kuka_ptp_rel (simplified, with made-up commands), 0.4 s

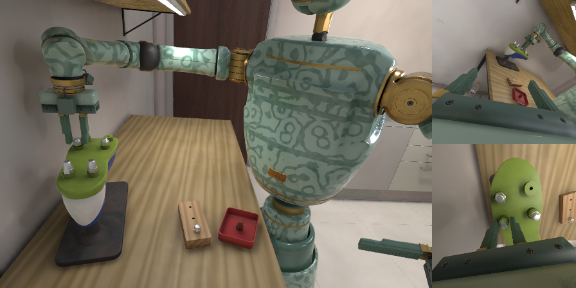R joints 99 47 -85 73 -131 117 112, 574 -351 223, 0 0 -100, -81 59 0, 26. L joints 4 66 -5 101 -51 64 -81, 457 302 202, 39 -91 -15, -81 -42 40, 110. Torso joints 317. Base. Camera 780 279 497, -70 -59 -41, -67 74 8

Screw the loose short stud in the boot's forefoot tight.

R: PTP_REL {A1 2.09, A2 0.15, A3 -3.71, A4 0.10, A5 3.37, A6 -2.56, A7 -27.66}
R: GRIP(19.9)
